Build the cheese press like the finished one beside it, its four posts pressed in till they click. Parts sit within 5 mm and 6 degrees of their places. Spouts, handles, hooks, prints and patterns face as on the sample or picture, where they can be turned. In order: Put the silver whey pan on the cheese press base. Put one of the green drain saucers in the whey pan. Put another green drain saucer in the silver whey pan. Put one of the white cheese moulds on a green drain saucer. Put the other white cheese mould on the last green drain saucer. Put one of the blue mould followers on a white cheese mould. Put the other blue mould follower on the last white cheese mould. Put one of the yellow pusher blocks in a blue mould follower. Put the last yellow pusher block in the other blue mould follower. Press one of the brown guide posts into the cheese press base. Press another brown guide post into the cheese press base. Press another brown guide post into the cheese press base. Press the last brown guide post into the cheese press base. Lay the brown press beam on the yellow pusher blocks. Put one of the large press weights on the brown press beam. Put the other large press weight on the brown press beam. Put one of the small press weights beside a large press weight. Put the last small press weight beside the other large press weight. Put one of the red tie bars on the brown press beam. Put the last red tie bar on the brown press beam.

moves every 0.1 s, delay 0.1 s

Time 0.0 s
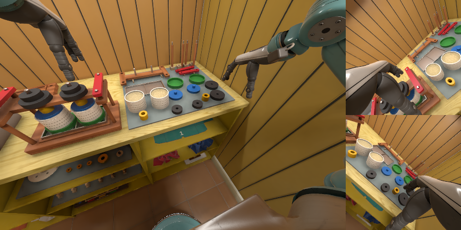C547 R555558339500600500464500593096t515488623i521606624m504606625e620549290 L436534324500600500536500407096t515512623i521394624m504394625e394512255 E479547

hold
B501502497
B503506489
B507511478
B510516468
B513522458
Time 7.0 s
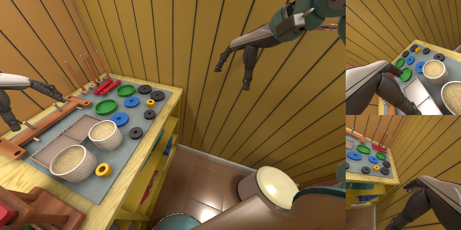C547 R543546333497600499457499590096t515488623i521606624m504606625e616538296 L406559308500600500464500407096t515512623i521394624m504394625e380502216 E479547

R496487493500500499500e499484499 Le500500500
R497488493e499484499 Le500500499
R499489492500501499500e499486497
R500489492e500487496
R500489493500501499500e500486496
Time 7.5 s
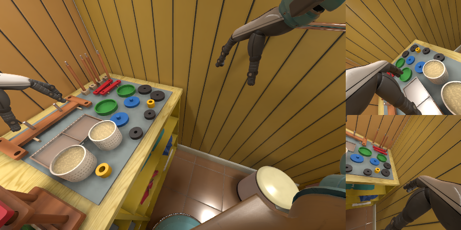C547 R542539328499600499458500591096t515488623i521606624m504606625e615529296 L406559308500600500464500407096t515512623i521394624m504394625e380502216 E479547

R501490494500502499500e501485494
R502491494500502499500e502487493
R503492494500502500500e502490493
R503493495500503500500e502492494
R503494495e502491493
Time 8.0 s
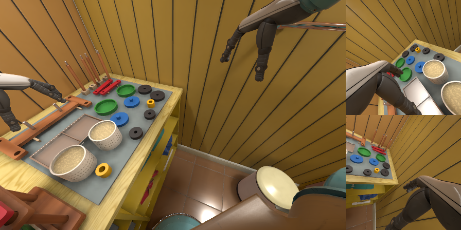C547 R543534325500600500461500592096t515488623i521606624m504606625e616522293 L406559308500600500464500407096t515512623i521394624m504394625e380502216 E479547

R502495496500502500500
R502495497
R502497498500501500500e500496497
R501498498e501496496
R501499498500501500500
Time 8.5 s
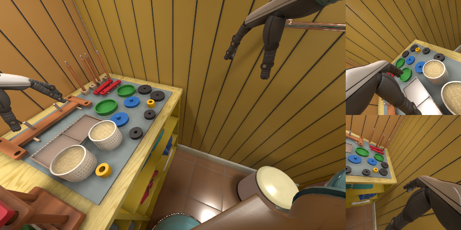C547 R544532323500600500464500593096t515488623i521606624m504606625e616520290 L406559308500600500464500407096t515512623i521394624m504394625e380502216 E479547

hold
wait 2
R500500501 L500501500
R500501501e501497498 Le500496501
Re503493496 Le501492502
Re504490495 L500500500e501488502
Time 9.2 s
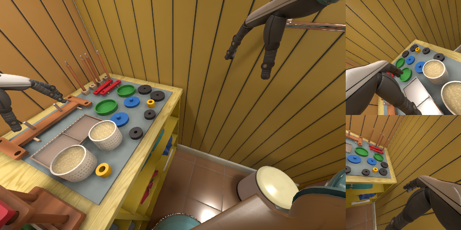C547 R544533324500600500464500593096t515488623i521606624m504606625e617519290 L406560308500600500464500407096t515512623i521394624m504394625e380502217 E479547

Re504490495 Le501488503
R500500500e504490495 L500500500e502488502
Re503492496 Le502491501
R500499500 L500499500
hold
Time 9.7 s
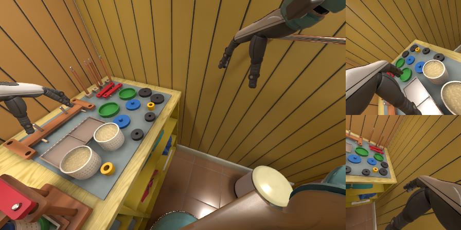C547 R543541327500600500464500593096t515488623i521606624m504606625e617522291 L404568311500600500464500407096t515512623i521394624m504394625e379504221 E479547

R500500500
hold
L500500500
hold
E506495
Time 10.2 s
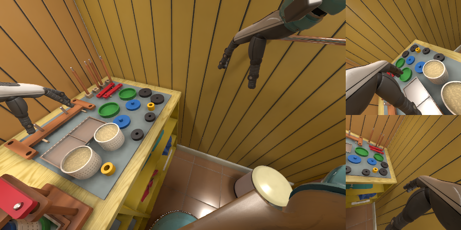C547 R543541327500600500464500593096t515488623i521606624m504606625e617522291 L404568312500600500464500407096t515512623i521394624m504394625e379504221 E479547

E524479
E545461
E553455
E540465
hold
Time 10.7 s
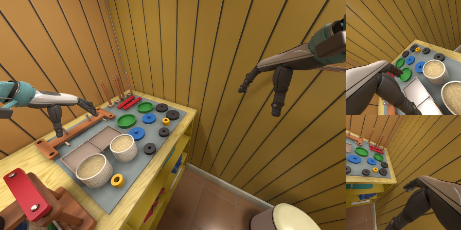C538 R559544317500600500481500598096t515488623i521606624m504606625e626525268 L420571326500600500448500414096t515512623i521394624m504394625e380507241 E489538

hold
hold
hold
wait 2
L497511502t500498501i500502501m500502500
L494524505t500493501i500507501m500508500e494517508
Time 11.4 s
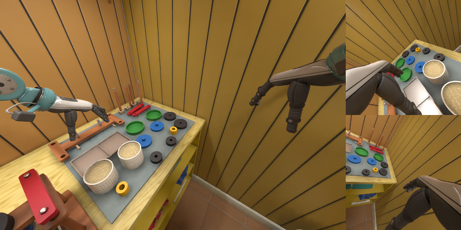C536 R563545313500600500486500599096t515488623i521606624m504606625e628526261 L424572329500600500444500417096t515512623i521394624m504394625e380508247 E492536

L491537509t500489501i500511501m500512500e490529512
L489545512t500487500i500513500m500512500e490536514
L488549512501500501500t500488500i500511500m500512500e491540513
L489548511t500488500i500511500m500512500e493540512
Re500502501 L491538509t500486500i500512500m500512500e496532509
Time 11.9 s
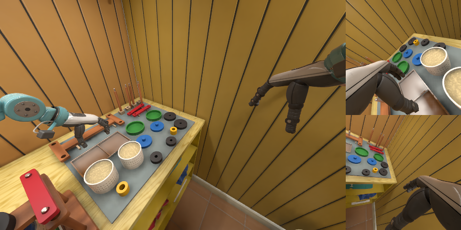C536 R563545313500600500486500599096t515488623i521606624m504606625e628527261 L420592334500600500444500417072t515497624i521410625m504409625e376523253 E492536

L493527507500501500500t500487500i500511500m500512500e498523505
L496513504t500489500i500512500m500512500e500512504
Lt500491500i500512500m500512500
Lt500491500i500511500m500511500
Lt500492500i500506500m500505500
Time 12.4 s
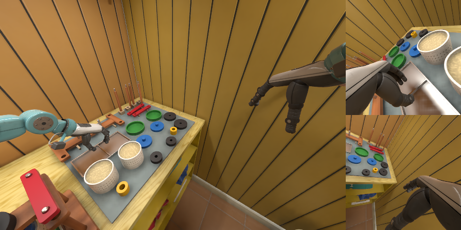C536 R563545314500600500486500599096t515488623i521606624m504606625e628527261 L417605337499600500443499418035t515479624i521429626m504429625e375534256 E492536

Lt500497500i500503500m500504500
Lt500501500i500502500m500501500
Lt500496499i500504499m500503499
Lt500498500i500500499m500501500
L500501499t500497499i500501499
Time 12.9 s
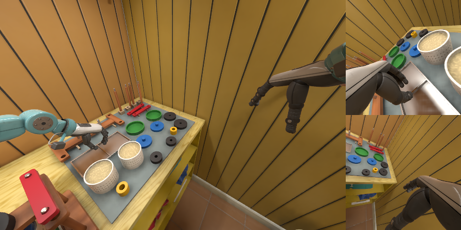C536 R563545313500600500486500599096t515488623i521606624m504606625e628527261 L417605337499600500443500418019t515471624i521438625m504436625e375534256 E492536

L501507500t499500500i500498500m500499500
L501515500500499500500i500499501
L501518500t500501501
L500516500t500499500i500501500m500503500e499513501
L500514500t500495500i500505500m500504500
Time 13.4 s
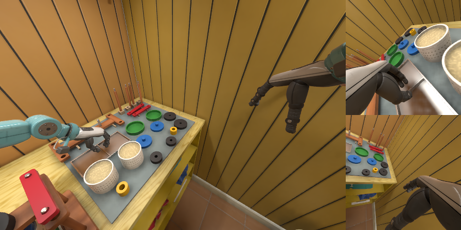C536 R563545313500600500486500599096t515488623i521606624m504606625e628527261 L417610337499600500444500417020t515471624i521436626m504436625e376535257 E492536

L500511500i500505500m500505500
L500506500t500496500i500505500m500505500
L500502500t500496500i500506500m500505500
Lt500496500i500505500m500505500
Lt500496500i500506500m500505500
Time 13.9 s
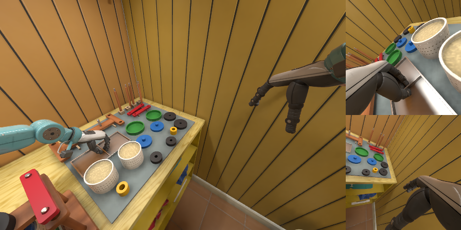C536 R563545314500600500486500599096t515488623i521606624m504606625e628527261 L417614337499600500444500417006t515465624i521443626m504443625e375539257 E492536

Lt500496500i500506500m500505500
Li500501499m500499500
Lt501494498i500504498m500501499
Lt501488496i499507497m500503498
Lt502485494i499511496m500506498
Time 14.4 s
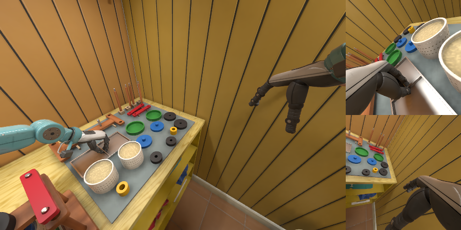C536 R563545314500600500486500599096t515488623i521606624m504606625e628527261 L417614337499600500444500417000t515461624i521447626m504446625e375539257 E492536

Lm500505497
Lt502485494i499512495m500506497
hold
Lm501505498
hold
L500499500
L500493500
L499485500
L495474498
L489465494
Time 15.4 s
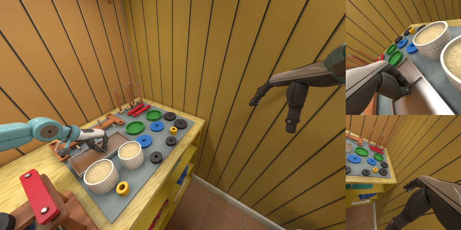C536 R563545313500600500486500599096t515488623i521606624m504606625e628527261 L417610337499600500444500417000t515461624i521448625m505447625e375538256 E492536

L482457490500501500500
L477453487
L474452485500502499500e490489475
R500500500 L473452485
L473452486500502500500
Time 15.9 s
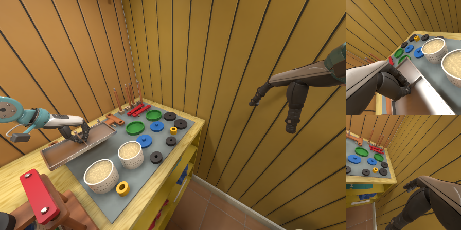C536 R563545313500600500486500599096t515488623i521606624m504606625e628527261 L406587330500600500442500418000t515461624i521448625m505447625e370533245 E492536

L474454486
L480464489500502500500
L486474492
L493487496
L498495499
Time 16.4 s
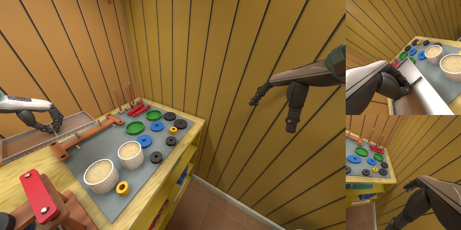C536 R563545314500600500486500599096t515488623i521606624m504606625e628527261 L395569324501600501440501420000t515461624i521448625m505447625e368531237 E492536

hold
hold
B497502501
L500499500 B490509505
B480520510
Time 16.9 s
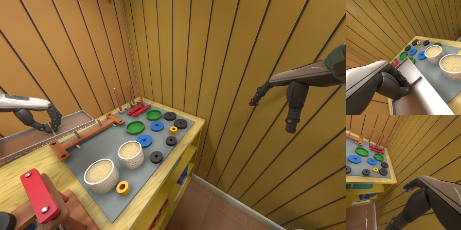C536 R563545313499600500486500599096t515488623i521606624m504606625e628526261 L395568324500600500440500420000t515461624i521448625m505447625e368531237 E492536

B471530514
B464536517
B459540520
B458541520
B460539519
